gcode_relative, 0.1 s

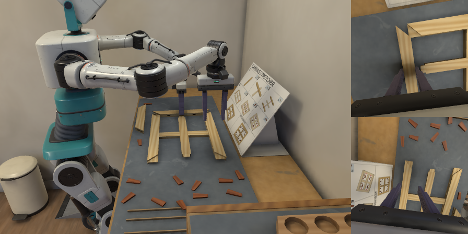R 540 -300 153, 0 0 -100, -97 24 0, 58. L 506 34 37, 0 0 -100, -24 -97 0, 39. Base. Camera 162 -1144 613, 23 86 -45, 96 -27 -3

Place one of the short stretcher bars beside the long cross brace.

T2 G91 G1 X-1.3 Y-4.2 Z0.0 A0.0 B0.0 C0.0 S0.0
